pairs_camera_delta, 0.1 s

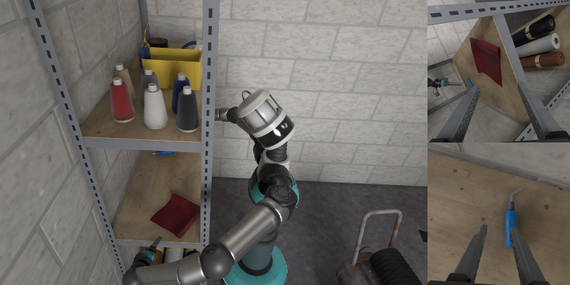R -264 23 1594, -54 71 45, -16 -62 77, 39. L -219 405 1024, 8 -2 100, -33 94 4, 64. Camera 1079, 4 -80 -61

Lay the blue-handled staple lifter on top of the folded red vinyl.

R: position x=-5 y=-1 z=+24 rotation rx=+0.4 ry=-0.3 rz=-0.1 grip=+14 | L: position x=+0 y=+0 z=+0
